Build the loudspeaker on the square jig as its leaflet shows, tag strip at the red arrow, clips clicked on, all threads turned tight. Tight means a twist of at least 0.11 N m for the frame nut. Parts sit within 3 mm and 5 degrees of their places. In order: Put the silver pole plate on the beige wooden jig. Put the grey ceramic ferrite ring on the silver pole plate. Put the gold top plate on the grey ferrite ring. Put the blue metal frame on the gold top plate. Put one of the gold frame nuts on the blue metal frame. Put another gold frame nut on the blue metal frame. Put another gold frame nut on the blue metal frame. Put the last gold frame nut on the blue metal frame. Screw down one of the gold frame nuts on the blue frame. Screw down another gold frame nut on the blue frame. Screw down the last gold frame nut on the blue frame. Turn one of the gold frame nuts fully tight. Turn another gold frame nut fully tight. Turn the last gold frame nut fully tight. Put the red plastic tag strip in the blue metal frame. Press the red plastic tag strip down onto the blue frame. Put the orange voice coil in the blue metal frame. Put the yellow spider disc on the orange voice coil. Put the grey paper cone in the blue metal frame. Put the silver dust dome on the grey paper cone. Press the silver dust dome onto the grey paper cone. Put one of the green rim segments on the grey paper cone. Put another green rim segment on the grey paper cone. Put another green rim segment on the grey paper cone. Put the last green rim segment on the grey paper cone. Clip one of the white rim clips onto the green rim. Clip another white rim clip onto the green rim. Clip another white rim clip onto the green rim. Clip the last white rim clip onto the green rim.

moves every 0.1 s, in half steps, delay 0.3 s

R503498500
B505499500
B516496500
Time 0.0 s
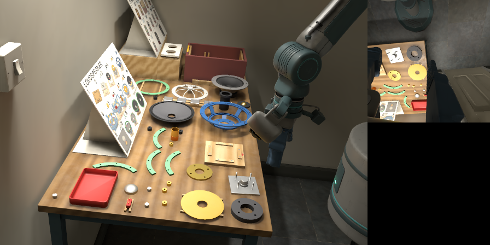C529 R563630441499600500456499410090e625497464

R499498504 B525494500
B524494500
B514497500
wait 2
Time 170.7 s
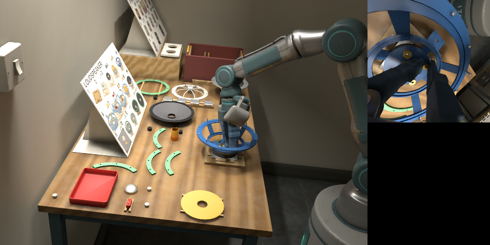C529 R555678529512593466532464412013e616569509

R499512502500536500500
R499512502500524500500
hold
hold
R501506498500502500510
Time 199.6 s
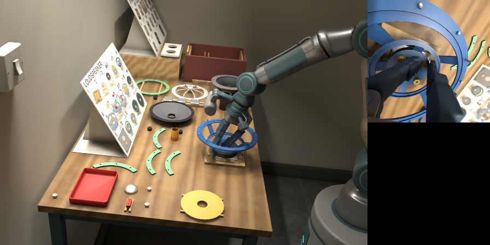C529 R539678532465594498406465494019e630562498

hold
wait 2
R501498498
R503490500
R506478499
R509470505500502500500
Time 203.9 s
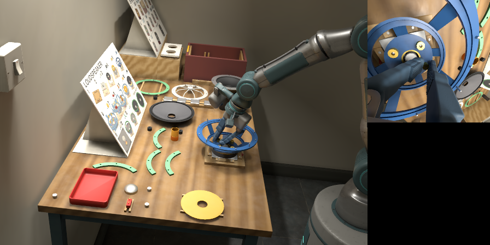C529 R541678545470593520422464552013e629562498

R507512498500514497500
R507512498498514499500
R507512498498512499500
R507512498500512497500
R507512498500514497500
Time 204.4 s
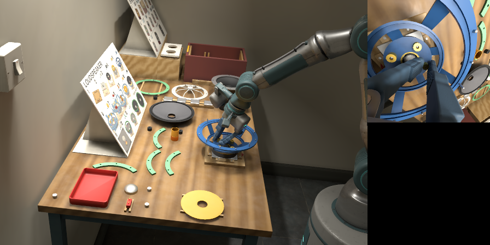C529 R542678545473593524430464561013e629562498

R507512498498514499500
R507512498500514500500
R507512498501514498500
R507512498500514497500
R507512498498514499500
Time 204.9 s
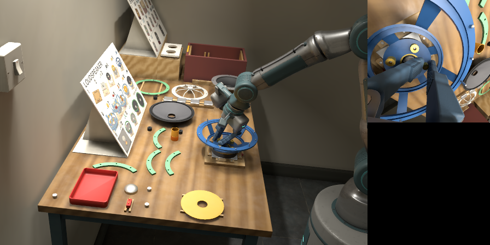C529 R542678545476593526437464569013e628562497

R507512498498512499500
R507512498500512497500
R507512498500516497500
R507512498498524499500
R507512498500532500500
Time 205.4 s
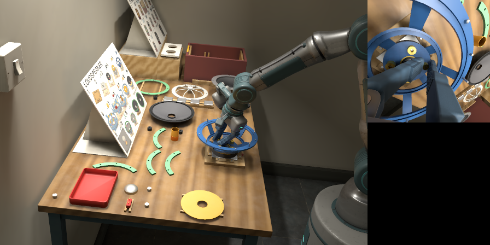C529 R542678545479593529446464576013e627562497

R507512498501528498500
R507512498500518497500
R507512498498514499500
R507512498500514500500
R507512498500514500500
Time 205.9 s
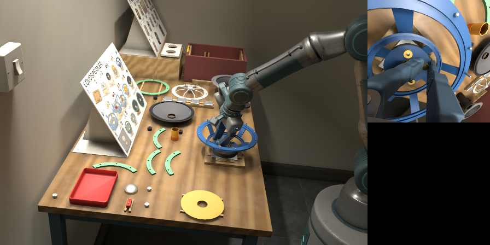C529 R542678546486593533462464585013e624563497

R505512496498514499500
R505512496
hold
hold
R504506498498502499510
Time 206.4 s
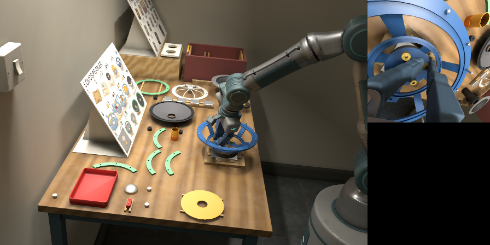C529 R543678546489593534472464589013e623564497

R503502500498502499503
R502500501
hold
hold
hold
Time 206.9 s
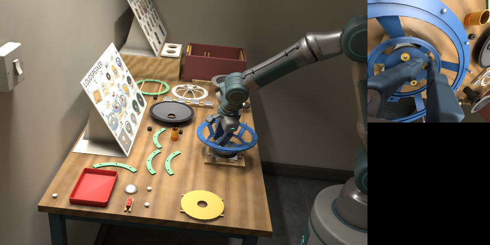C529 R543678546490594533474465590015e623564497

hold
R503496500
R503490500
R504480495
R503470492502496501503
R503472492500474500500
R502478494500448500500
R500488497500430500500
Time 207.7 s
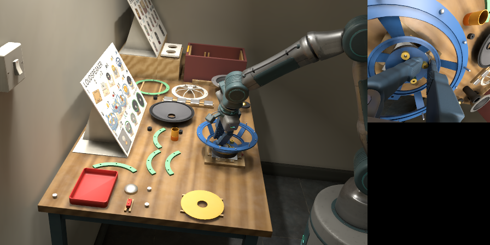C529 R543676546491594533474465590016e624563497

R500494497499422502500
R500498497497422500500
R500496497499426502500
R500496497500426500500
R500496497500428500500
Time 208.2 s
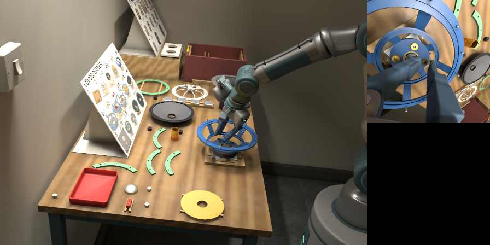C529 R543672544476594525435465567019e632561495

R500496497499452502500
R501498498499480502500
hold
hold
R498510499500500500497
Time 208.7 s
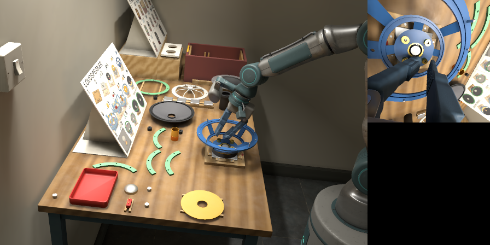C529 R542672544466594507408465518019e634561498

R494522501
R494524501
R497514500
R498510499
R498510499
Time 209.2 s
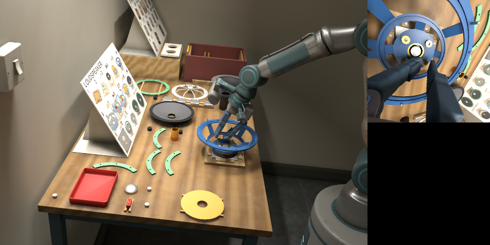C529 R542674544466594506408465516016e632561499

R498508499
R498506499
hold
R501504498500502500484
R504508498
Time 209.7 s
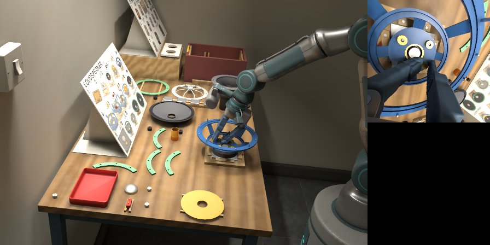C529 R541678544466594506408465516016e629562501

R508510496
R508510496
hold
hold
hold
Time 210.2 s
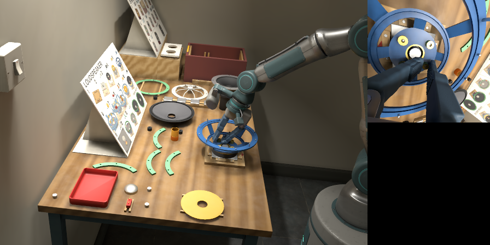C529 R541678544466594506408465516014e629562501

hold
hold
R507512498500514497500
R508512499500530497500
R508512499498538499500
